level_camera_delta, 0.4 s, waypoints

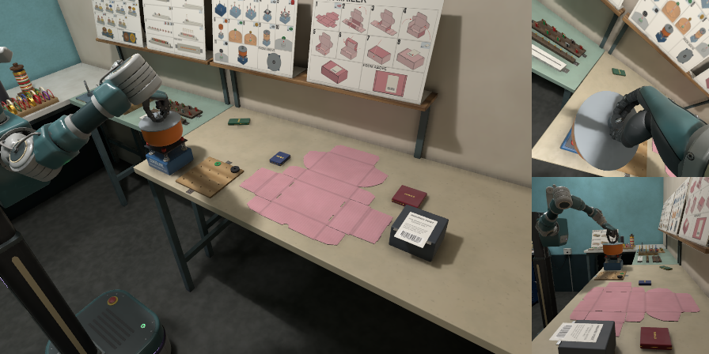R -453 620 1256, -2 100 2, 68 -1 74, 24, tips 15 24 124, 24 63 126, 6 62 125, -10 43 56, -22 42 51. Base. Camera 834, -6 60 80, 100 9 0

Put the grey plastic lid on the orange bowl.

R500493501500500500506t500498500i500504500m500504500r500500500l501499500 B500500500
